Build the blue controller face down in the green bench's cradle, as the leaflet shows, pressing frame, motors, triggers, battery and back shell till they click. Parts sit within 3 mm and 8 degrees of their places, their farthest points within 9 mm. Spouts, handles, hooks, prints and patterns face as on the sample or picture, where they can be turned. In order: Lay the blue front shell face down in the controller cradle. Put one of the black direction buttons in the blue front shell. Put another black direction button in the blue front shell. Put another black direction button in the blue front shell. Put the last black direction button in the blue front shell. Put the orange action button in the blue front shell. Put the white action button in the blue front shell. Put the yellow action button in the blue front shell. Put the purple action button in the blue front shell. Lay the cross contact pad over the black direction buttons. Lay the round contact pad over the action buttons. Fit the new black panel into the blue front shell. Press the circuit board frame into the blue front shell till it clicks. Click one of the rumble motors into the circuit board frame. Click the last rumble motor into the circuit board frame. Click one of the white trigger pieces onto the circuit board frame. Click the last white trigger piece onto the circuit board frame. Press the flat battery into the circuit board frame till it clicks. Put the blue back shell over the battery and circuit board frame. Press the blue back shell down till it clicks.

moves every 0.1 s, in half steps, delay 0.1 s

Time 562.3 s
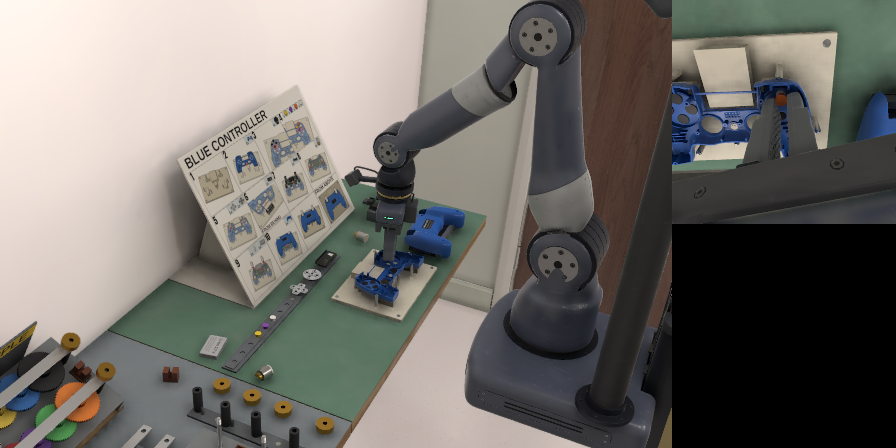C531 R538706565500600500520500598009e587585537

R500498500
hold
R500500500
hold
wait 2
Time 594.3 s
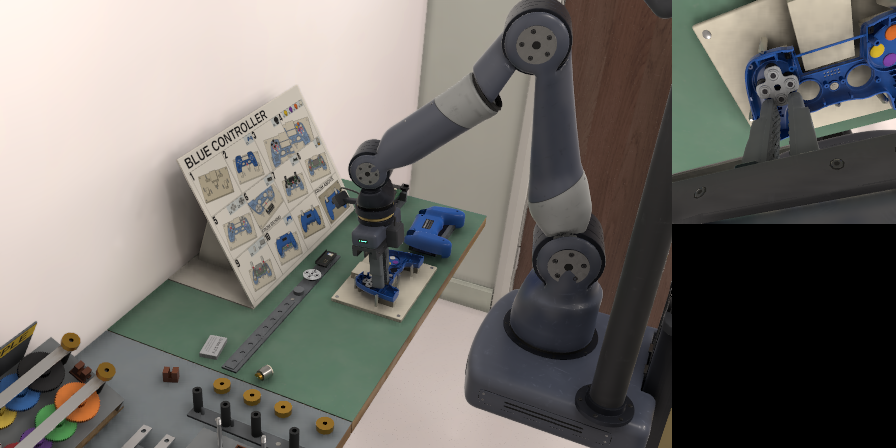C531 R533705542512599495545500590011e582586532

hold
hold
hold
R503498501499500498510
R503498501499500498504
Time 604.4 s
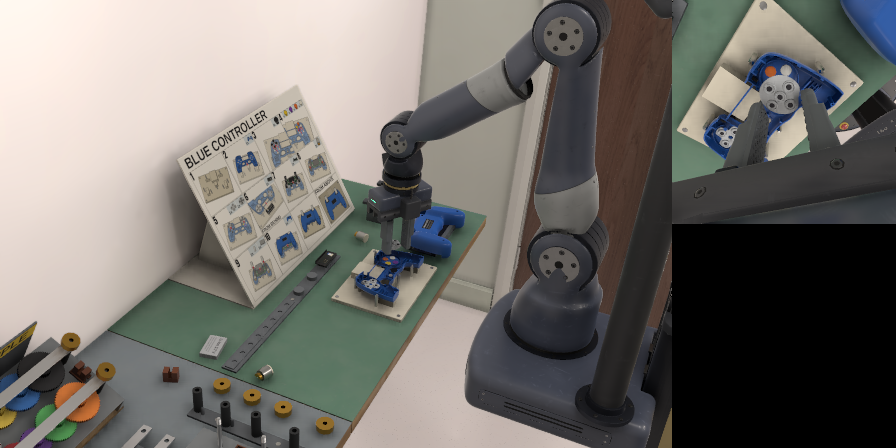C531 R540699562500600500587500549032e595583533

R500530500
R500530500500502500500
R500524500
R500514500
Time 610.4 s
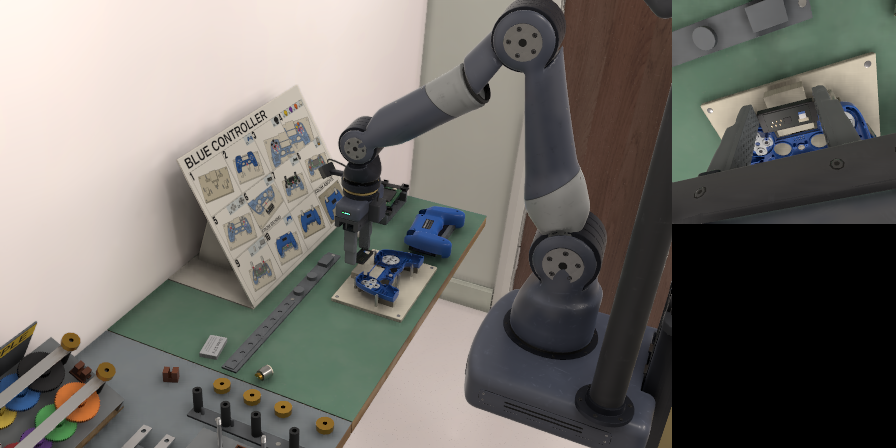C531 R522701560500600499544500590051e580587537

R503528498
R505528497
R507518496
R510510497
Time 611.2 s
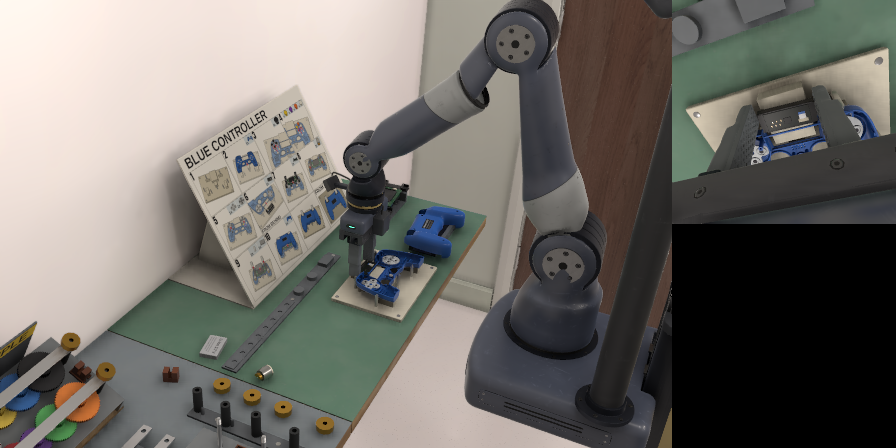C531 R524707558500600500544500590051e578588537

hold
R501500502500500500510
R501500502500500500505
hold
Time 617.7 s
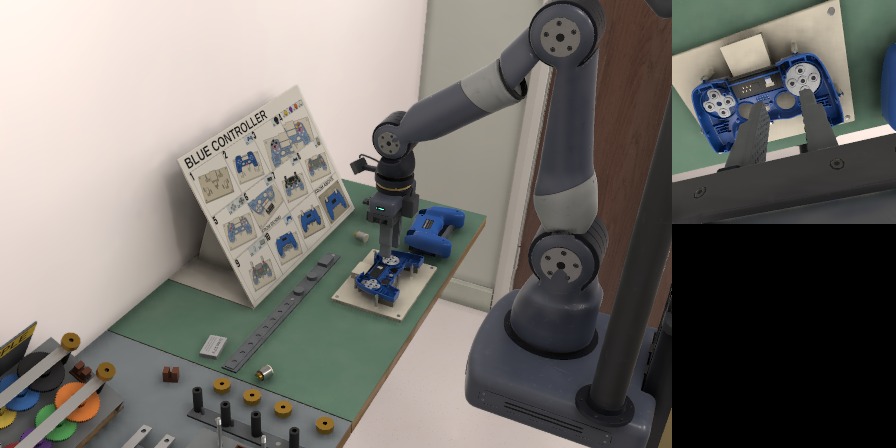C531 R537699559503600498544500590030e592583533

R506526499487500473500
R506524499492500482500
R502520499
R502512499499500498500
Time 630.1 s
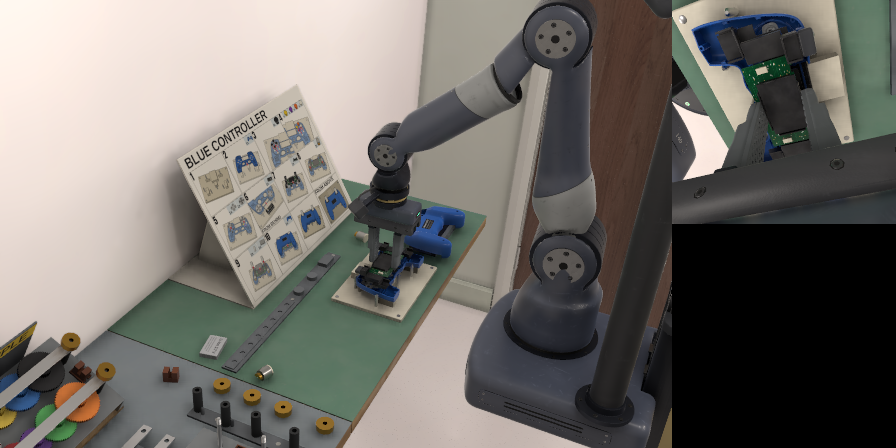C531 R535701553500600499410500543033e590584532

R504500500
R503500501
R500502500
R498502501
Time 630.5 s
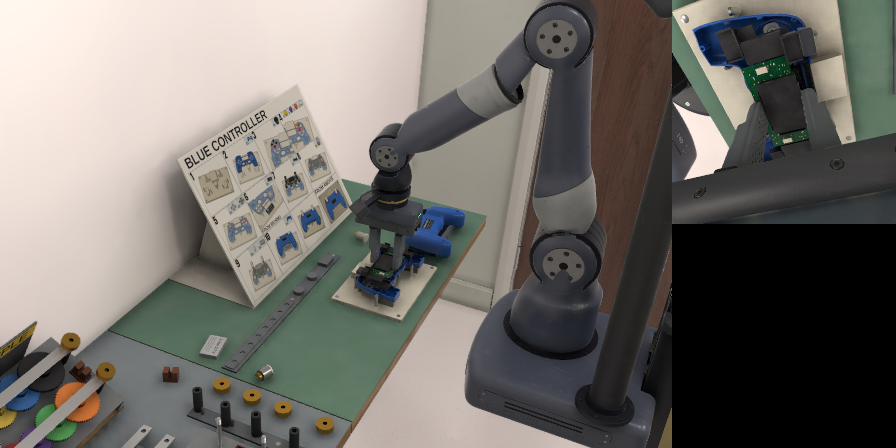C531 R535702553500600499410500543033e591584532

R497502502
R499504503
R501504502
hold
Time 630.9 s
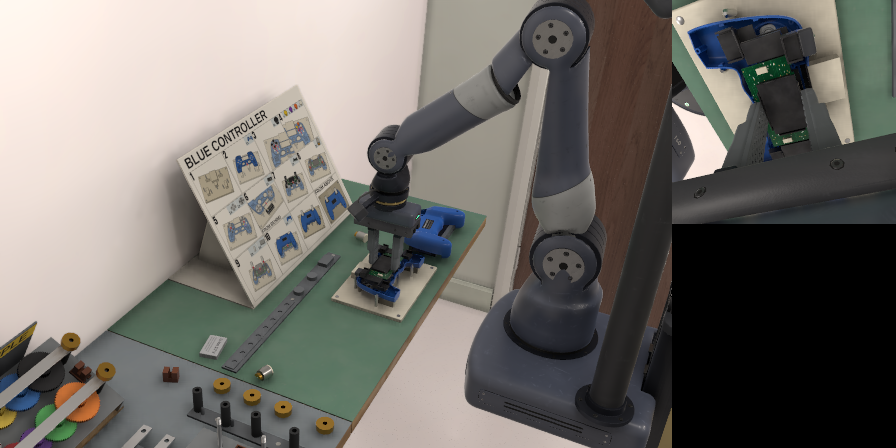C531 R535703553500600499410500543033e589584533

R502500499
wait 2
R501508502
R501516502
R502518499
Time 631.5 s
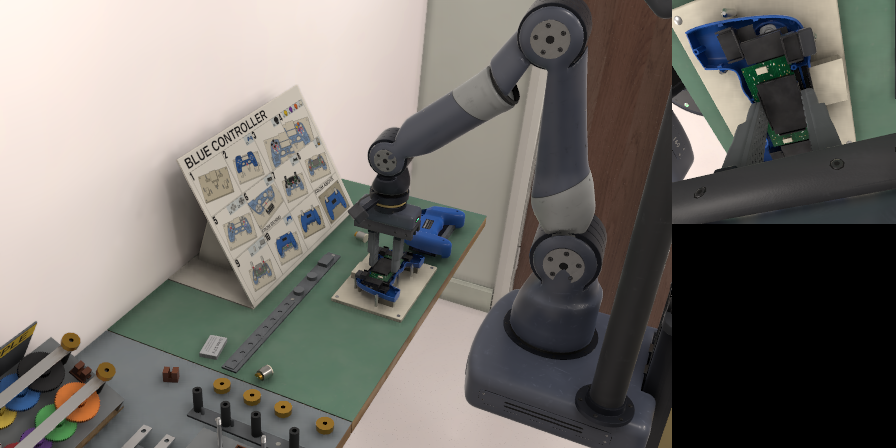C531 R535704553500600499410500543033e589584533

R502522499
R502524499
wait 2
R500516500
R500510500
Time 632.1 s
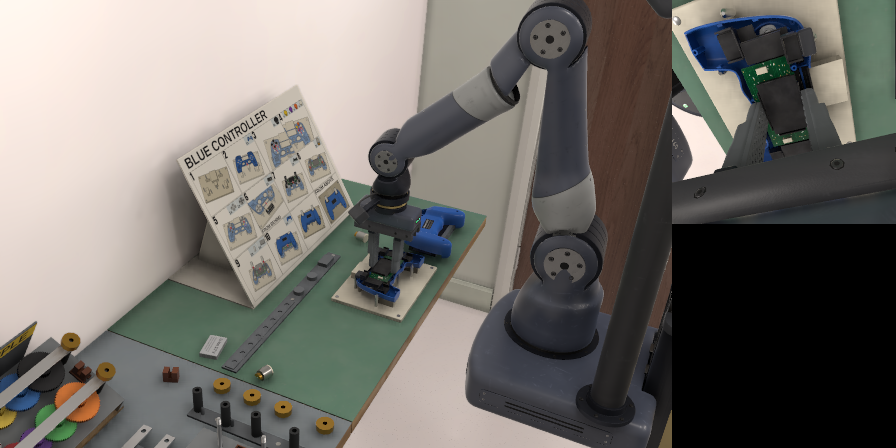C531 R535704553500600500410500543033e588584533

R500504500
R500500500500500500510
R500498500500500500506
hold
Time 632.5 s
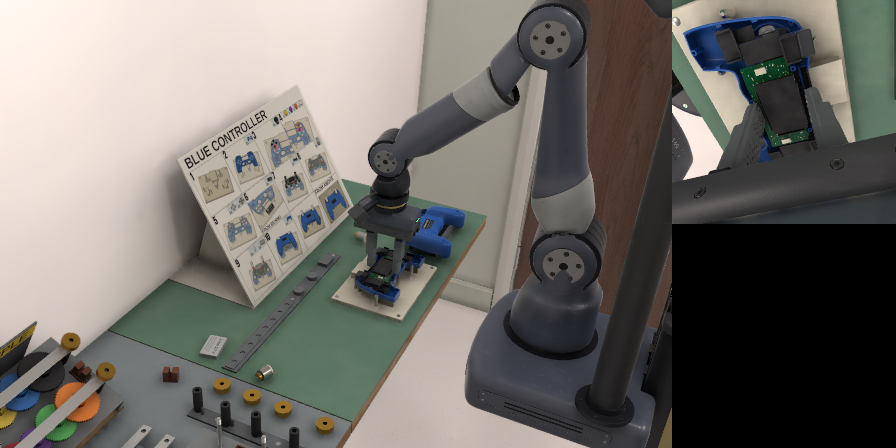C531 R535704553500600500410500543042e589584533

R500498500
hold
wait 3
R501490502
R502480503500498500500
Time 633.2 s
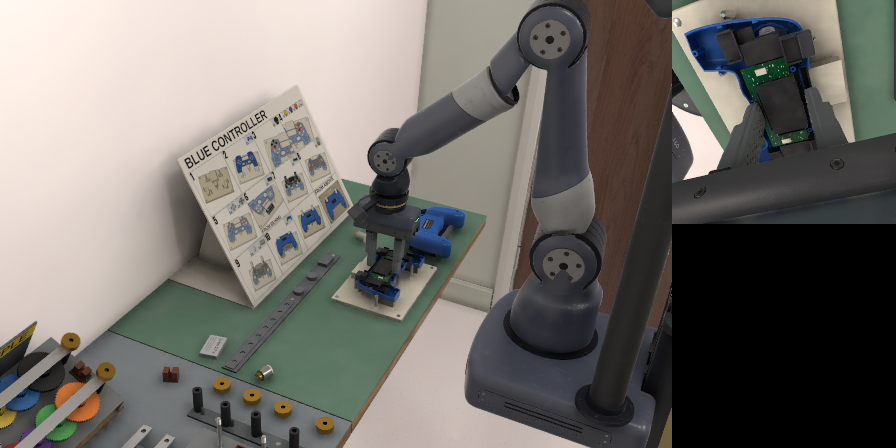C531 R534704553500600500410500543039e588584533

R499470514500488500500
R494466531500474500500
R486476558500450500500
R483490580500430500492
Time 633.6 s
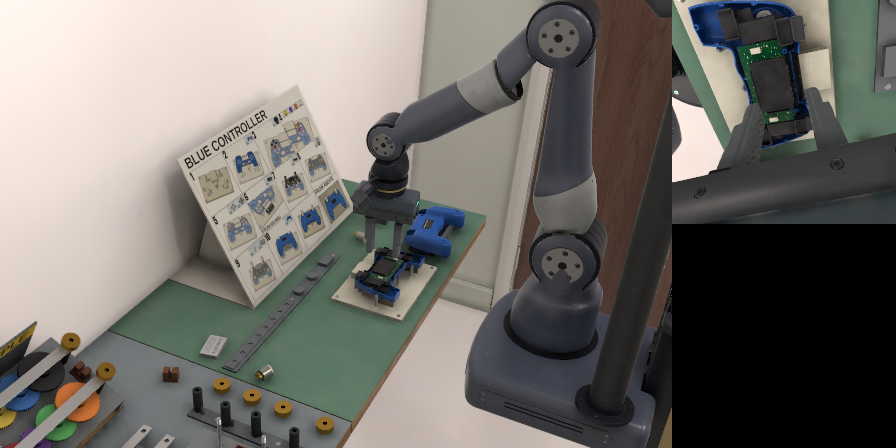C531 R533697558500600500404500529039e592583532

R481498593500422500500
R480500596500418500494
R482504590500420500500
R483510585501426502500
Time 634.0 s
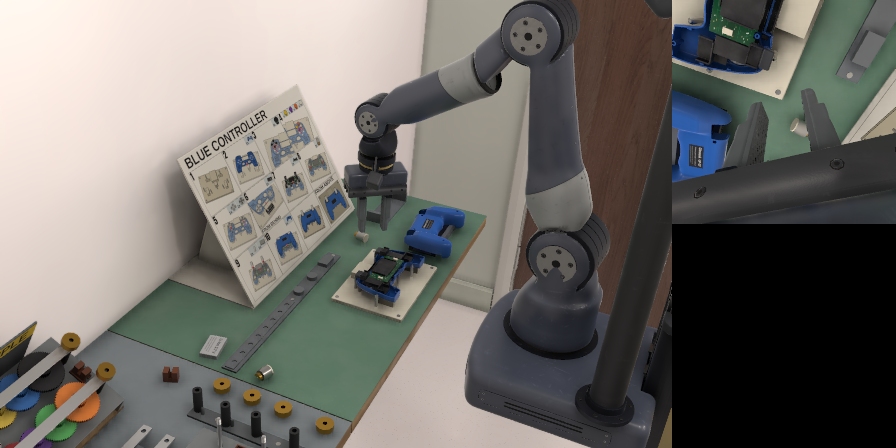C531 R529697578500600500404500472032e585586540

R486518570501440502500
R492526551500456500500
R496528530500474500500
R499522510501490502500
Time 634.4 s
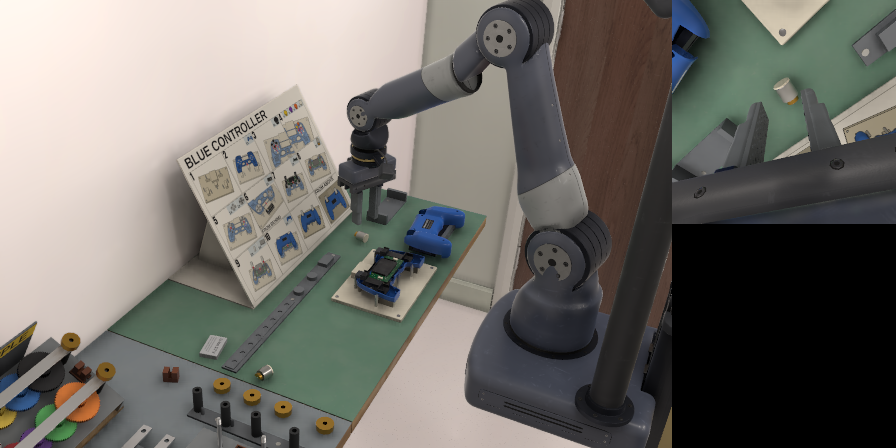C531 R527701592500600499423500436032e578590550

R501512502501496502500
hold
hold
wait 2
R498516497
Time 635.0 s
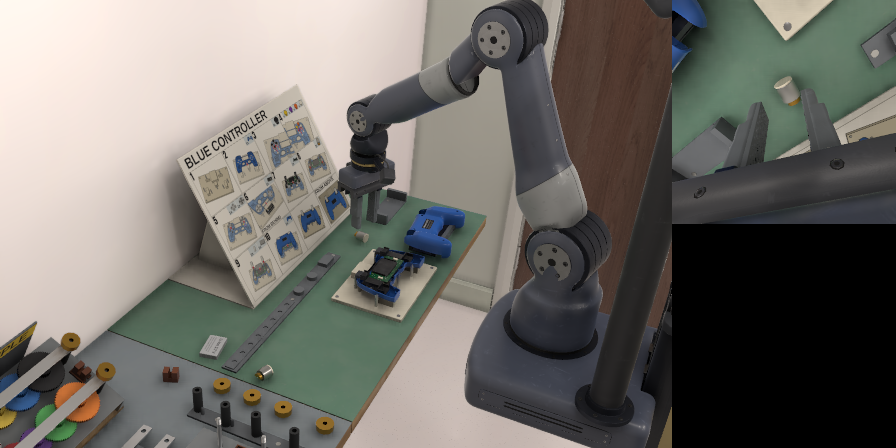C531 R526704592500600500425500434032e576591551

R497532495
R498534497
R501526497
R502516499
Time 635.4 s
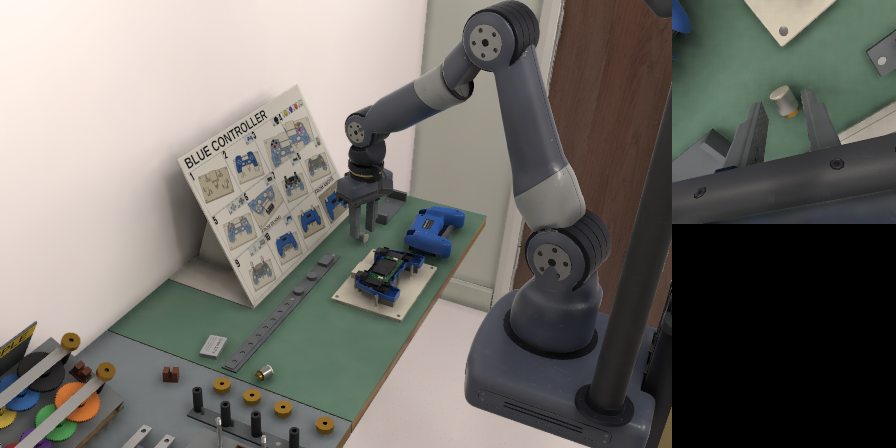C531 R526710592500600500425500434032e574593553

R500506500
hold
hold
R502498499500500500476
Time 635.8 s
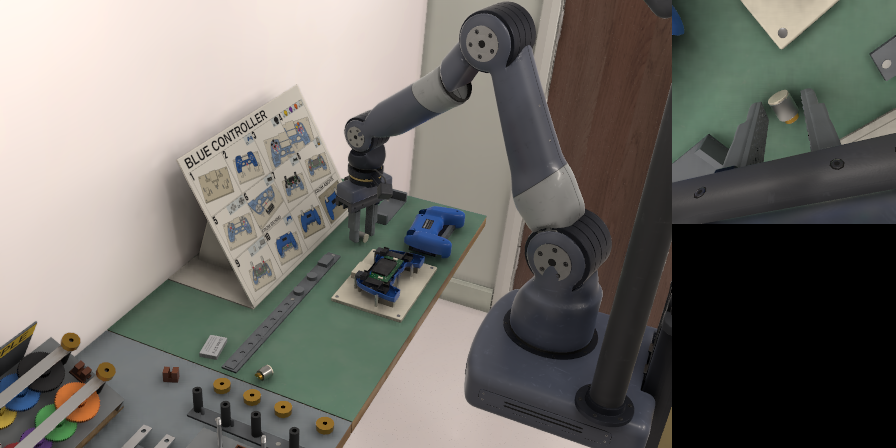C531 R526711592500600500425500434032e573594554

hold
hold
hold
hold
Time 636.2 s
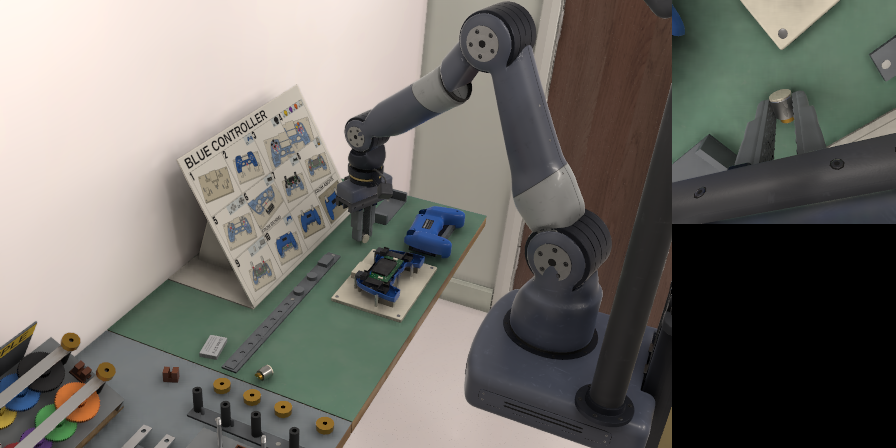C531 R526711592500600500425500434018e573594554

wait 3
R500488500
R502476499500502500500
R505454497500510500500
R508440493500524500500
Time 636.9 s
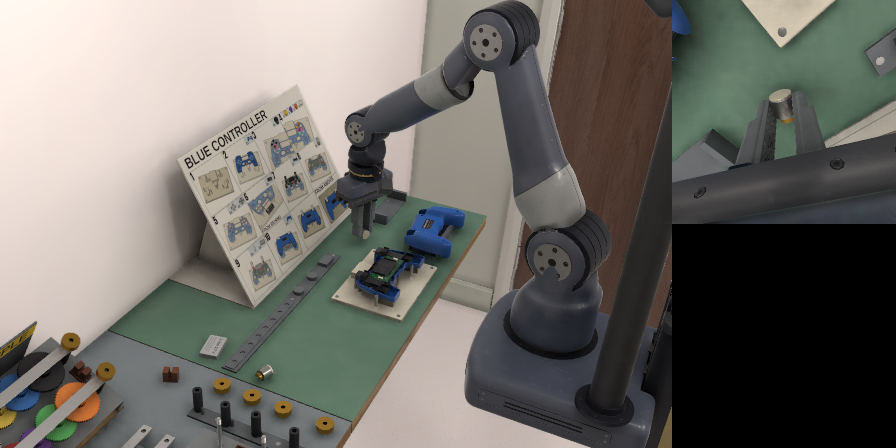C531 R526707591500600500424500435018e574593553

R515442482500552500500
R523454471500576500500
R527470467499588498500
R525484468499590498500
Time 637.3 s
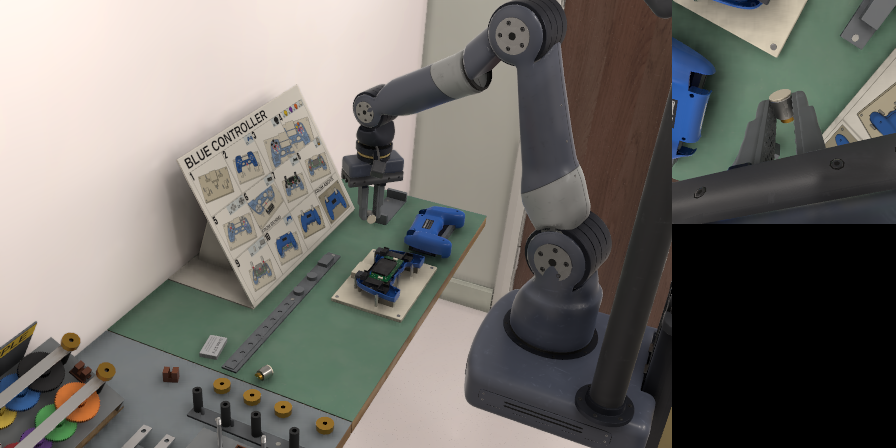C531 R529696587499600500404499473018e582588546

R526494469502590499500
R526498469502590499500
R525500468500592500500
R527500467499592498500
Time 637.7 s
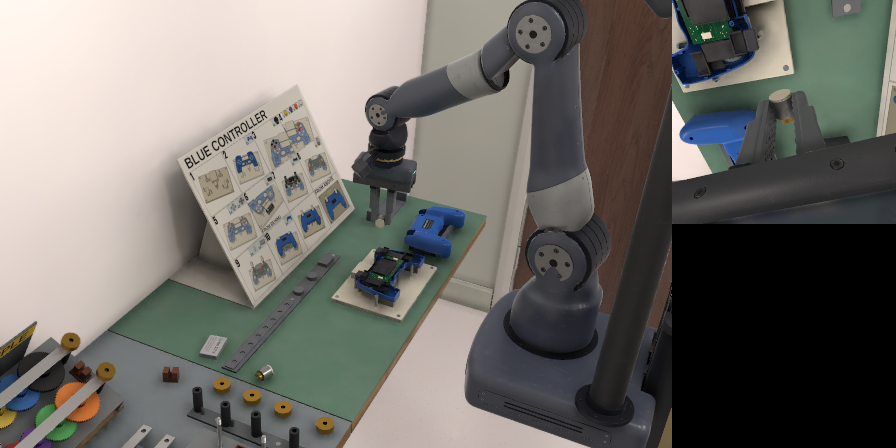C531 R535695580500600500409499541018e588585541

R528500468499590498500
R526502469500590500500
R525502468500592500500
R525500468500590500500
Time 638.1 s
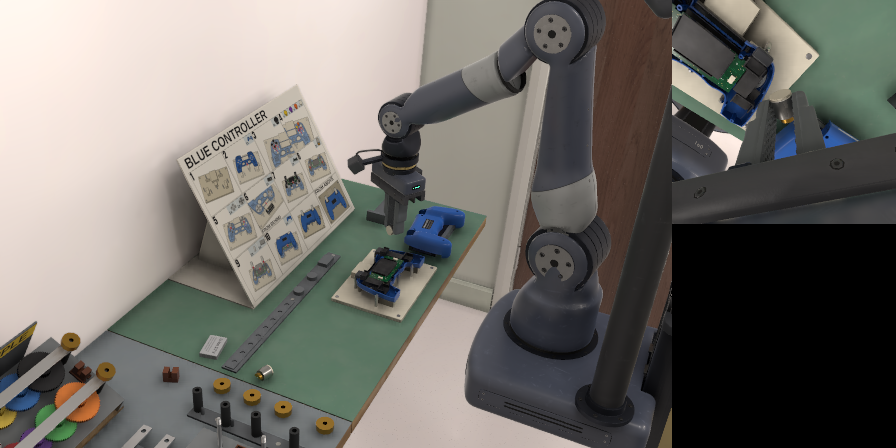C531 R541696573500600500455500589018e593584536

R525500470500588500500
R524500473499582498500
R520500475499570498500
R516500480500558500500
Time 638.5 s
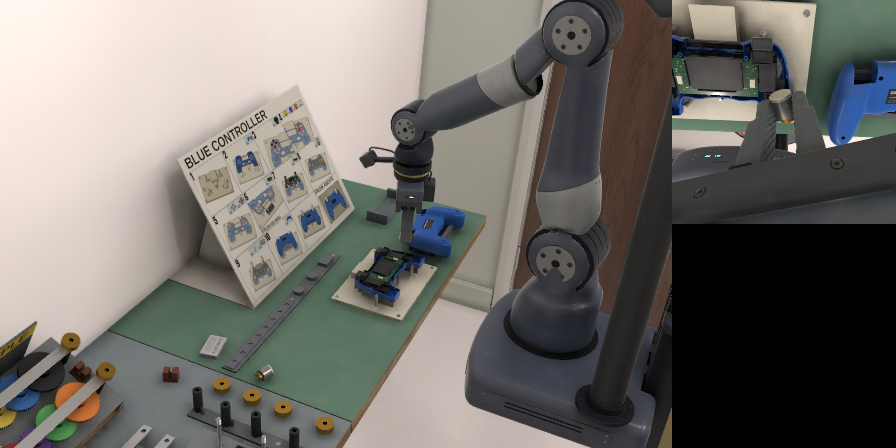C531 R546696566500600500517500599018e598582532

R511500487500540500500
R508500493500526500500
R504500495500512500500
hold
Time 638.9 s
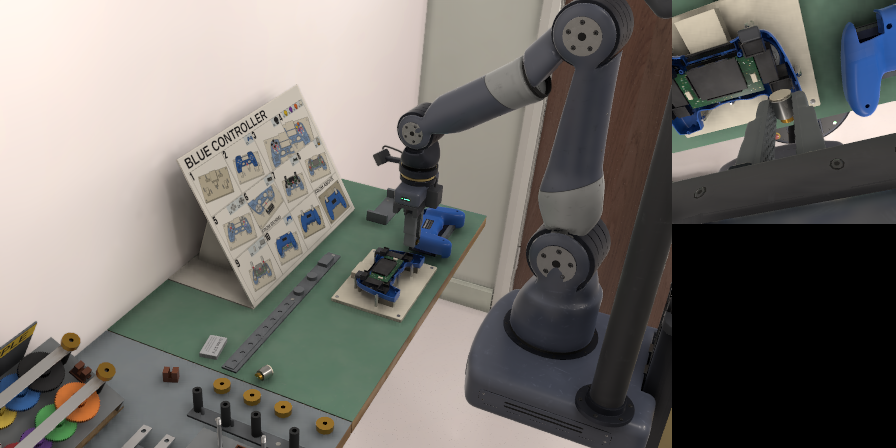C531 R548696564500600500543500590018e601582530

hold
hold
R503514501
R504528500500502500500
R504530500
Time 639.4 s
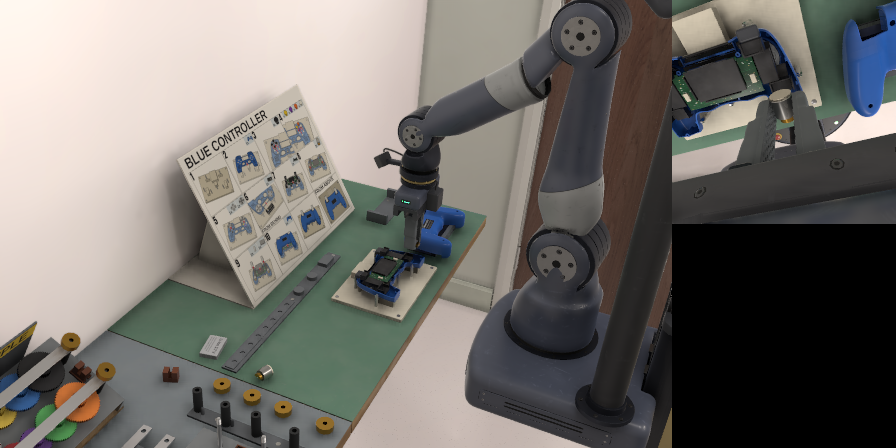C531 R548698563500600500543500590018e601582530

R503522501
R500514500
R498510501
R498512501
